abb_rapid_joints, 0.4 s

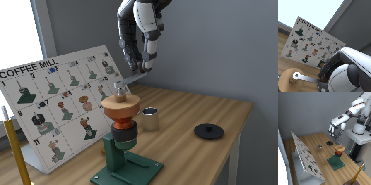R joints -27 -2 117 -51 48 53, 568 175 1049, 1 -1 -100, 97 -25 1, 12, tips 21 47 176, 34 80 178, 9 82 178, -14 61 79, -31 60 72. Torso joints 507. Base. Camera 230 577 1168, 62 -70 -35, -77 -64 -8
MoveAbsJ [-27.0,-1.6,117.2,-50.8,48.2,53.0], vmax, fine, tool0;
g_MoveTo 12.4;
Set_thumb [21.3,47.3,176.2];
Set_index [33.9,79.5,178.2];
Set_middle [8.9,82.4,177.8];
Set_ring [-14.0,60.8,79.1];
Set_little [-31.2,59.8,71.7];
Set_torso [507.1];
Set_base [0.0,0.0,0.0];

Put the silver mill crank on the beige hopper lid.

MoveAbsJ [-27.1,-1.1,117.9,-51.3,47.1,54.4], vmax, fine, tool0;
g_MoveTo 0.4;
Set_thumb [22.3,63.5,171.2];
Set_index [32.1,72.1,175.7];
Set_middle [8.4,73.3,173.7];
Set_ring [-14.3,60.7,79.4];
Set_little [-30.6,59.7,71.7];
